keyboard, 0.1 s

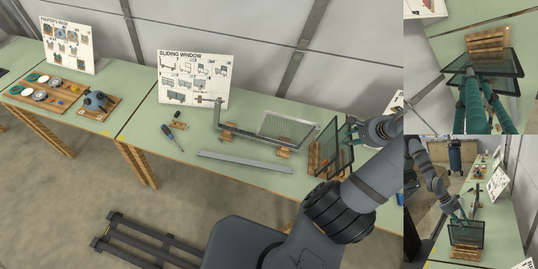R 613 670 446, 17 89 43, 22 39 -89, 36. Base. Camera 880, 0 82 57, 100 0 0

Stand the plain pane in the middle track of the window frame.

> d1 f5
